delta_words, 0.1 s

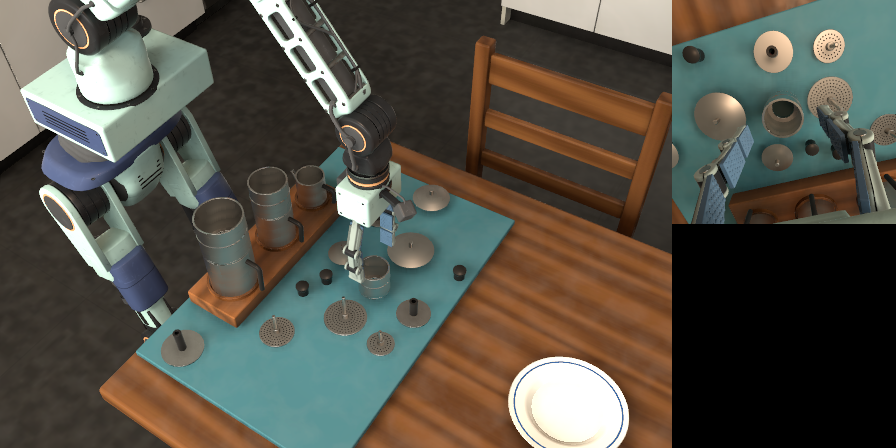R -3 977 827, 0 100 0, -58 0 -82, 82. Base. Camera 1090, -5 74 68, 100 7 0

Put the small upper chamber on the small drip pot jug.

R right 1 down 7 away 1 close 10
